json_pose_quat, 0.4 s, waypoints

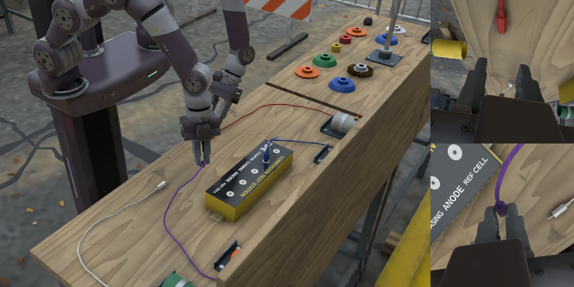R 502 -110 128, 12 -9 -99, -59 -81 0, 13. L 366 110 84, -8 -56 -82, 99 -13 -1, 37. Base. Camera 1085 -812 863, -49 63 -60, 79 61 0
{"right": {"position": [0.502, -0.110, 0.128], "rotation": [0.023, 0.948, -0.309, 0.072], "gripper": 0.013}, "left": {"position": [0.366, 0.110, 0.084], "rotation": [0.193, 0.718, 0.629, -0.227], "gripper": 0.037}, "base": [0.000, 0.000, 0.000]}

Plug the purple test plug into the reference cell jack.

{"right": {"position": [0.522, -0.108, 0.119], "rotation": [0.047, 0.954, -0.220, 0.199], "gripper": 0.000}, "left": {"position": [0.358, 0.119, 0.051], "rotation": [0.271, 0.641, 0.665, -0.269]}}
